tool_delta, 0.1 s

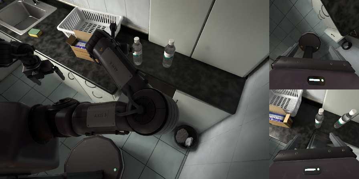R -99 549 522, 11 77 63, 99 -8 -7, 110. L -461 600 395, 0 100 0, 97 0 23, 110. Camera 1665, -5 88 48, 100 6 0

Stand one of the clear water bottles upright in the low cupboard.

R532509504495518507500 L500500500500500500500
